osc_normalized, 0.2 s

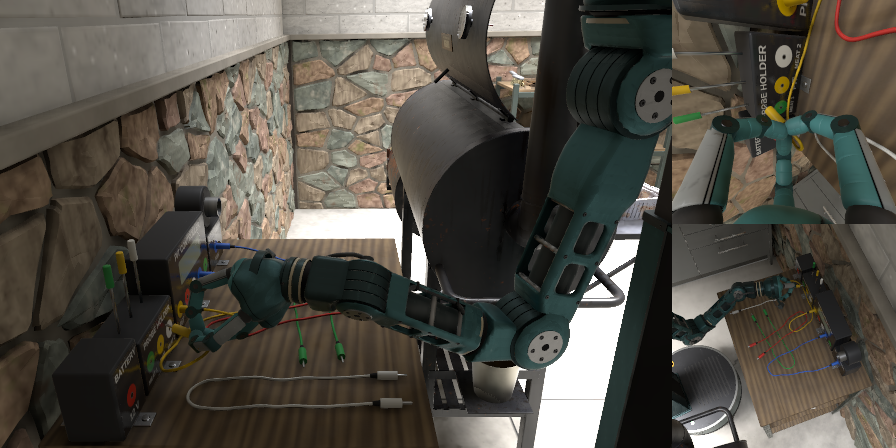R 638 4 952, 83 -1 -55, -47 49 -73, 0, tips 0 -4 134, 9 5 138, -9 5 138. Base. Camera 493 626 1354, -8 -93 -37, -100 9 -2

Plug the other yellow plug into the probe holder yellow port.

[-0.012, -0.081, -0.083, -0.092, 0.210, 0.172, 0.66, 0.000, 0.000, 0.000, -0.003, -0.006, -0.005, 0.000, 0.000, 0.000, 0.000, 0.000, 0.000]
